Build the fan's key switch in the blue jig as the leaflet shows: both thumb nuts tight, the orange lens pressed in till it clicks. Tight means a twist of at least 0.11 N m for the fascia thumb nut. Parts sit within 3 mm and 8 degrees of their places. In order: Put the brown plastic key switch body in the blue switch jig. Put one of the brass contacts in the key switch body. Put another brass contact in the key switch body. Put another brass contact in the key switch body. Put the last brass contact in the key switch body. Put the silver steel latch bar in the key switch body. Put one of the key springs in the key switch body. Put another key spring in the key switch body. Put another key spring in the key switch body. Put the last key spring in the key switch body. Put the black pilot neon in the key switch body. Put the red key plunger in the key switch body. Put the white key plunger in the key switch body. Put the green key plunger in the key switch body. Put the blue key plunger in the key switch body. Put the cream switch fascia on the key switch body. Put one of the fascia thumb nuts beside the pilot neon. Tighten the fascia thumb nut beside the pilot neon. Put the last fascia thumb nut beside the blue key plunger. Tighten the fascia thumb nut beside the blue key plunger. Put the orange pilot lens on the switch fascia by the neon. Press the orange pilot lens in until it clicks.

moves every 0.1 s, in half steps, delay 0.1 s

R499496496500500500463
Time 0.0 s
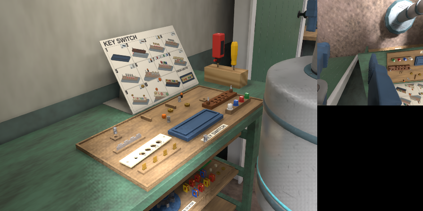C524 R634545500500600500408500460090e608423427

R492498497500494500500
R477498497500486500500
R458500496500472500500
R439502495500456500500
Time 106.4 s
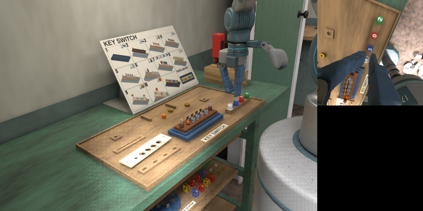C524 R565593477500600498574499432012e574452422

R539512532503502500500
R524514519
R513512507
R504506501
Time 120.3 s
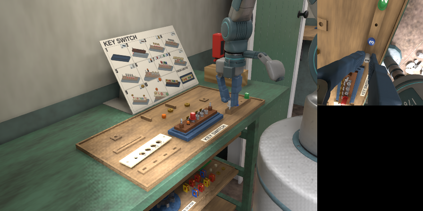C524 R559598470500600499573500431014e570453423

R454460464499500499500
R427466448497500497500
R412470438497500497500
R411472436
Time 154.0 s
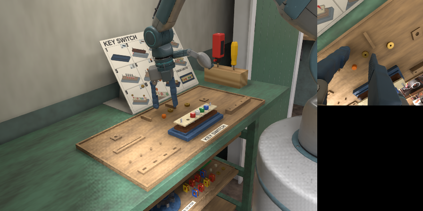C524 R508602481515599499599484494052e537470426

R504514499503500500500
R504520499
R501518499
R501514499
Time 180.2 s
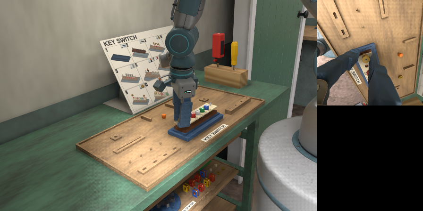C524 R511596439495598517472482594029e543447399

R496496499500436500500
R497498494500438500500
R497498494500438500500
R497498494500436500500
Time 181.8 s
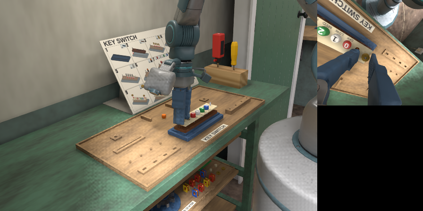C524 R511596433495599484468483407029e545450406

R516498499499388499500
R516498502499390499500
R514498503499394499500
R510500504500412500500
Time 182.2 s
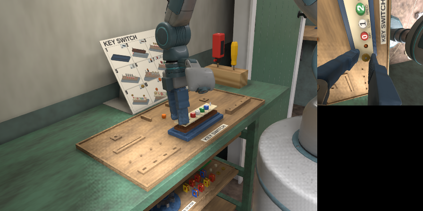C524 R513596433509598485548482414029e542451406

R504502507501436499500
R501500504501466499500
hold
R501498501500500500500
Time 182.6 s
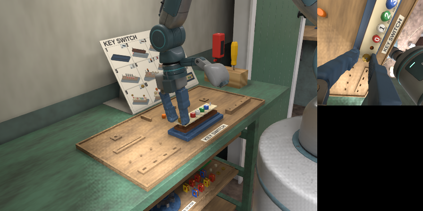C524 R514596434515598489578482440029e540452405

hold
hold
R501500499500502500479
hold
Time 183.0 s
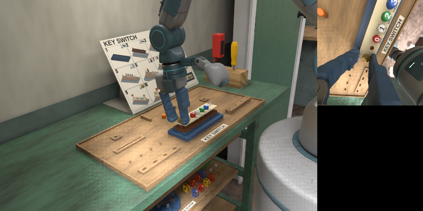C524 R514596434515598489578482440029e540452405

hold
hold
R501498499501508501500
R499498496501544501500
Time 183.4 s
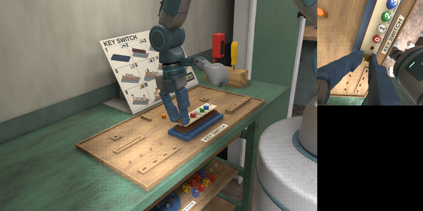C524 R514596434515598489577481439018e539452405

R494498494501582501500
R493498496500606500500
R492498497501614501500
R490498498501616501500
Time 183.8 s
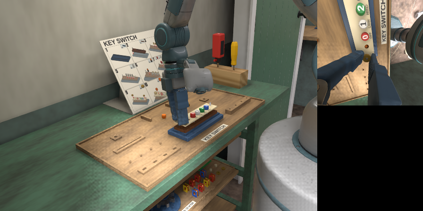C524 R512596433506598483527482405018e541452407

R492498500501616501500
R491498503501616501500
R493498504501614501500
R494498506501614501500
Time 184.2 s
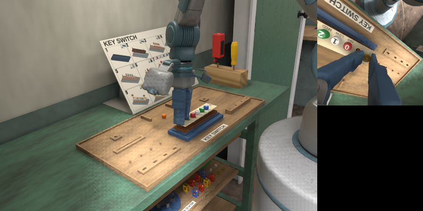C524 R510596434491598485445483418018e545450407

R497498508501616501500
R498498510503616500500
R500498508503612500500
R501498507501598501500
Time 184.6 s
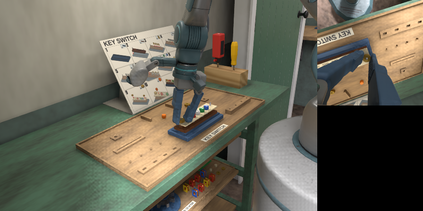C524 R509596436483599498402483488018e547448405

R503498506501584501500
R503498506501576501500
R503498506501570501500
R501498504501560501500
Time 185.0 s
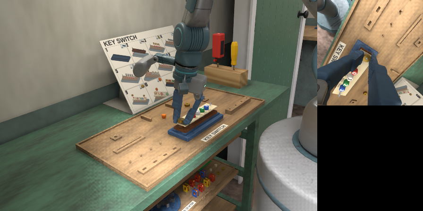C524 R510596438485598508413483547018e547447402

R501498501500536500500
hold
hold
hold
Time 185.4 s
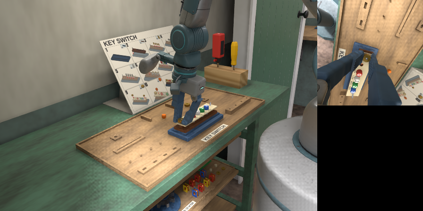C524 R510596438487599511425483564018e546446401

R500498500501516501500
R501498501501532501500
R501498501501532501500
R500498500499526501500
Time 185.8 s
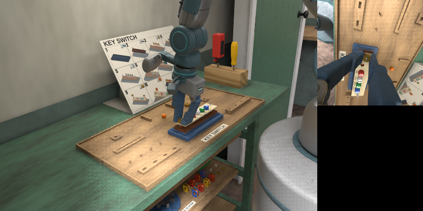C524 R510596439489598514435482574018e545446400

R500498500499516501500
hold
hold
R497498500500502500510
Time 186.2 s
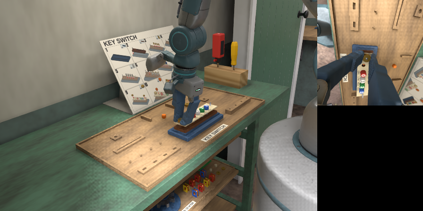C524 R511596439490598514442483580018e545446400

hold
hold
hold
R503498497
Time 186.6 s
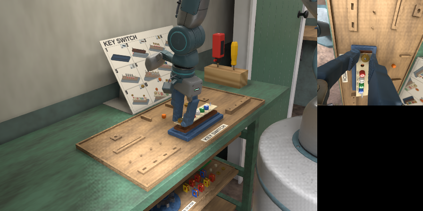C524 R510596439490599514443483580027e545446400

R501486499
R503472503501496501500
R504456516501484501500
R508452531500470500500
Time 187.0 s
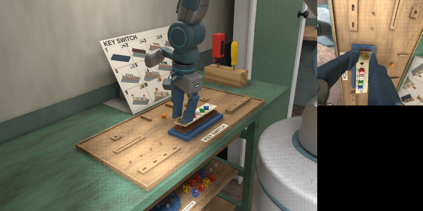C524 R510592439489598514441482579028e547445398

R510470548499454499500
R514492561499440499500
R517506570500430497500
R518512577501422499500
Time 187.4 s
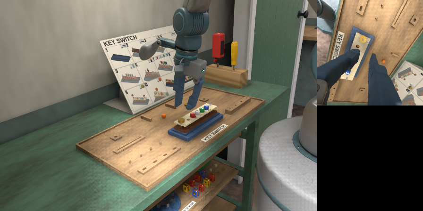C524 R512588451486599508416484552028e552444401

R520516584500414500500
R522520590499410499500
R524520591499408499500
R523522587501410499500
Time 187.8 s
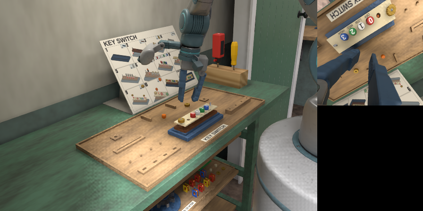C524 R516592469485599498402485492028e553452415

R520526581501418499500
R516528563501434499500
R513528545500452500500
R508524523500474500500
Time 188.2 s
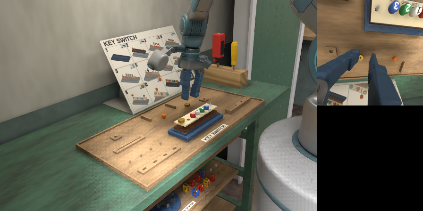C524 R520598485488599490421485441028e554463429

R504518510503490500500
hold
hold
R500498497500500500500
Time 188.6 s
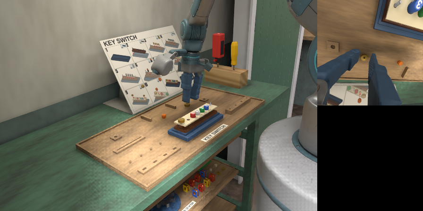C524 R521601487489599490426485434028e553468433

hold
hold
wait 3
R500506500
R499516499
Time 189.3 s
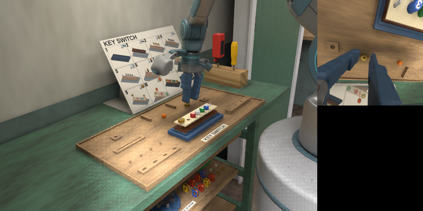C524 R521601487489599490426485434028e553468433

R499522499
R500520500
R503514500
R503510500
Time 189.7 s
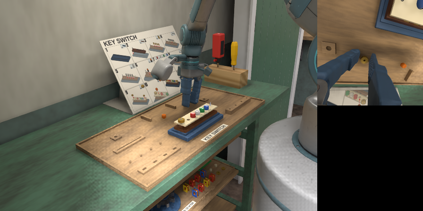C524 R521606487489599490426485434028e552471435

R503506500
R501504499
hold
hold
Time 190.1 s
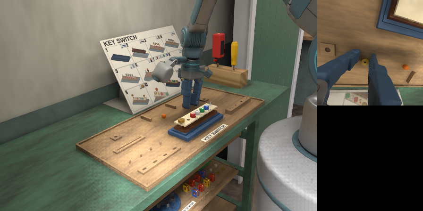C524 R521608488489599490426485434028e552472436

R500500497500500500483
hold
hold
hold
hold
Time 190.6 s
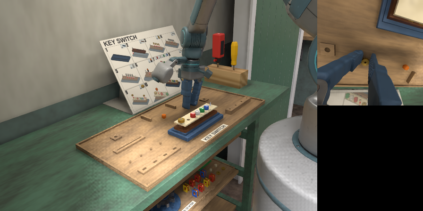C524 R521608488489599490426485434019e552472436

hold
R501494499500496500500
R503486494500490500500
R507478490500472500500
R514476483500448500500
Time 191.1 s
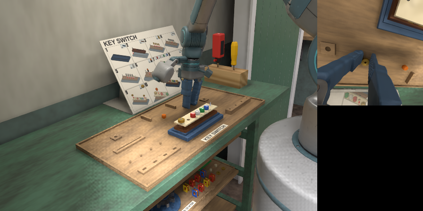C524 R521607487489599490428485432019e552471436

R517478478497428500500
R520478475499418499500
R522476476499416499500
R523476475499416499500
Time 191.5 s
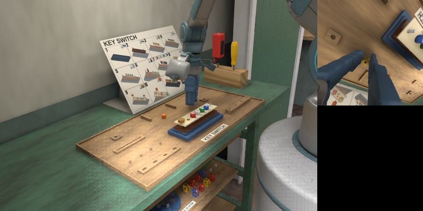C524 R524602484495599486469485406019e553468433

R522478476499416499500
R522478476499416499500
R522478476499414499500
R522476479500414500500
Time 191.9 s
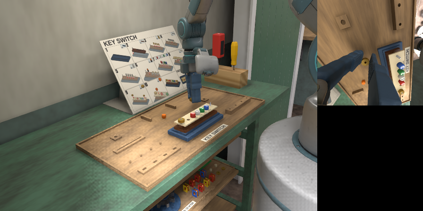C524 R529598479505599485530484406019e552464429

R522478479500416500500
R522478479501416499500
R522478479501416499500
R520476478500416497500
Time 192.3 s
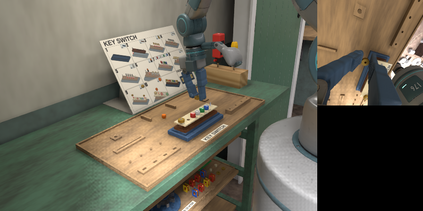C524 R534594475513599491580485443019e553458423

R522478479500416497500
R520480481500416500500
R517484481500424500500
R514490483501436499500
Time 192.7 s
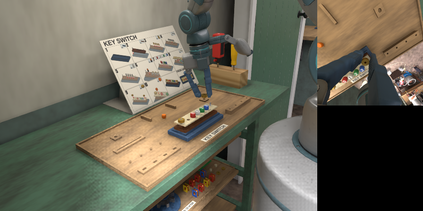C524 R538590471516599500599484501019e555452416

R510498487501452499500
R507506493500470500500
R504506496500486500500
hold
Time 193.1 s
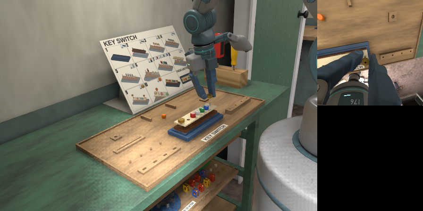C524 R540589468515599507591483537019e556449413

hold
hold
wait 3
R501504501501498499500
R501508501501498496500
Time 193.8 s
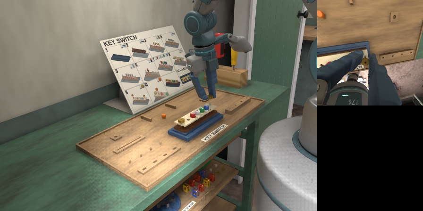C524 R540590468515599507591483539019e556449413

R503510500501498496500
R501508499
R503508497
R501506499
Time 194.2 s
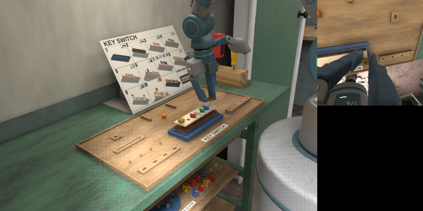C524 R541592469518598508590481540019e555451415

R501506499
R501508499
R500512500
R501510499
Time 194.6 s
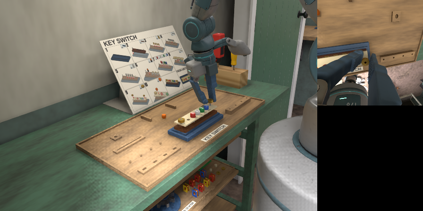C524 R541594468518598508590481540019e554452416

R501504499
hold
hold
R504500496501544501500
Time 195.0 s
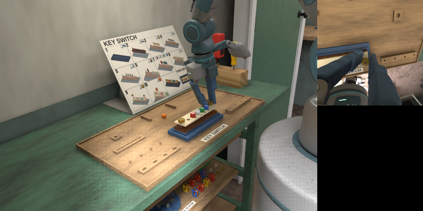C524 R541595468517598508590481540019e554453417

R510500493501588501500
R512500489500610500500
R509500486499614499500
R505500485499618499500
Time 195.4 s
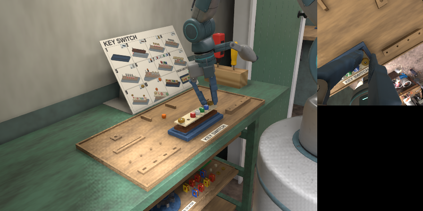C524 R542596467519598499598481490019e554454419

R502502484500618500500
R499502484500618500500
R496500484500620500500
R492500486500620500500
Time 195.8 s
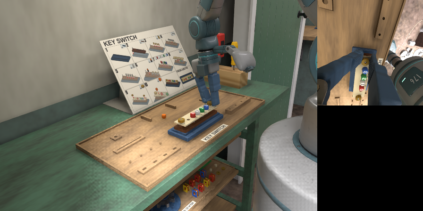C524 R543596464511598485556481419019e557455422

R492500489499614501500
R490500493499594501500
R492500494499568501500
R496500496500538500500
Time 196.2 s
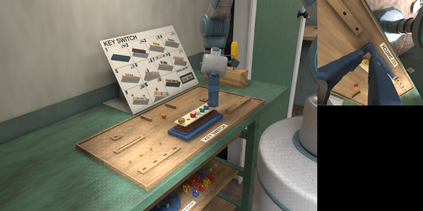C524 R541596462496598482481481404019e561454422

R499500499
hold
hold
R500500500499500501510
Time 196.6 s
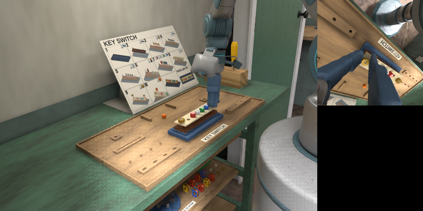C524 R540596461493598483465481408019e562454422

hold
hold
hold
hold
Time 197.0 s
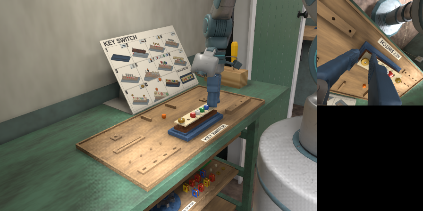C524 R540596461493598482465480408029e562454422

hold
R504498499501476499500
R508498500504436499500
R513498504504402499500
R513498507501388499500
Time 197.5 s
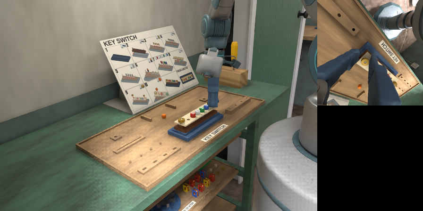C524 R541596461497598482485482403029e561454422

R510498510500384500500
R508498511500384500500
R504498513501382499500
R500498514501382499500
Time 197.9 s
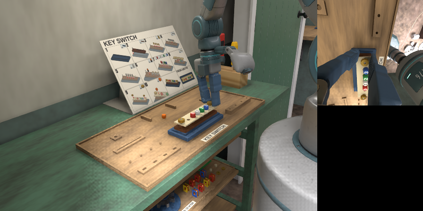C524 R543596464511598486563483425029e558455421

R497498514501384499500
R494498514501384499500
R490498510501396499500
R487500504503420500500
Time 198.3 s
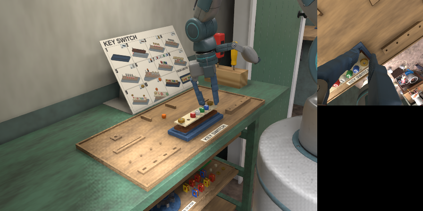C524 R542596468517598500598483500029e555454419

R492500500501450501500
R497500497500478500500
hold
hold
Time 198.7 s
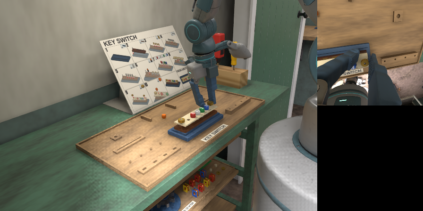C524 R540596469516598507590483540029e554453417

R501500496501502499479
hold
hold
hold
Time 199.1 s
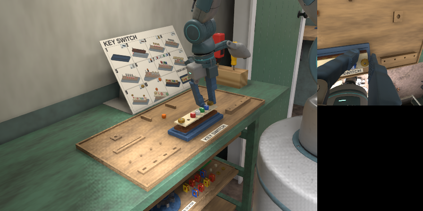C524 R541596469516598508590482540027e554453417

R500500497
hold
R503500497500508500500
R507500493499544501500
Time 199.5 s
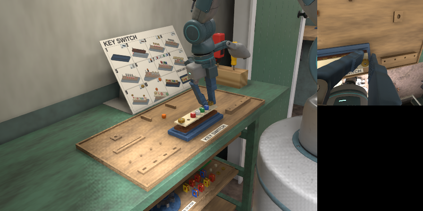C524 R540596469516598508590482540018e554453417

R510500490499586501500
R512500486500610500500
R509500483500616500500
R506502480500618500500
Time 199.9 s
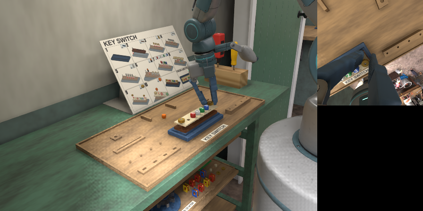C524 R542596468517598499598483490018e555454419

R500502480499620499500
R498502480499620499500
R493502481500620500500
R489502483499620501500
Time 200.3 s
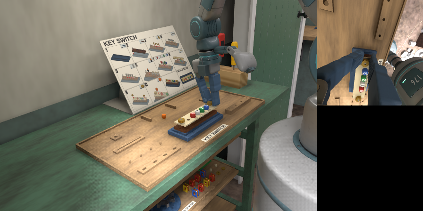C524 R543596464510598486556483419017e558455422

R487500487499616501500
R486500491499596501500
R489500494499570501500
R493502498500538500500
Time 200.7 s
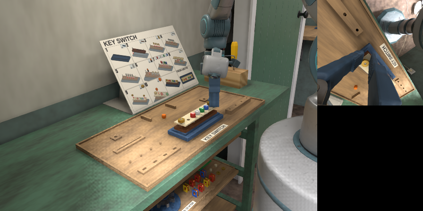C524 R541596461497598483481483403017e561454422

R494502500500514500500
hold
hold
R497502500500502500511
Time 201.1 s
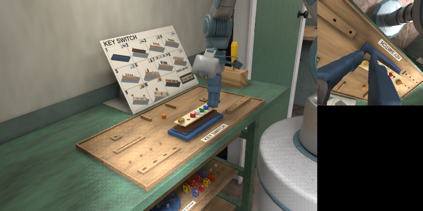C524 R541596461494598483465482408017e562453421

hold
hold
hold
hold
hold
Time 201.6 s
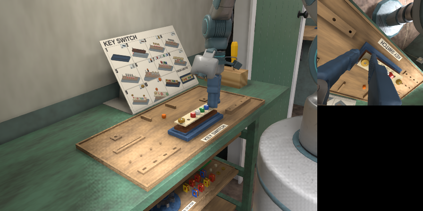C524 R540596461494598483465482408029e562454422

R501498501500478500500
R507496502500436500500
R511494503501402501500
R513496507500388500500
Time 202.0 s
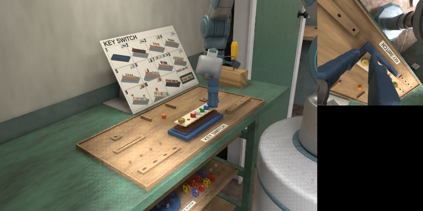C524 R541596461498598482485482403029e561454422

R511496512500384500500
R508498514501384499500
R504498513501384499500
R500498514501384499500
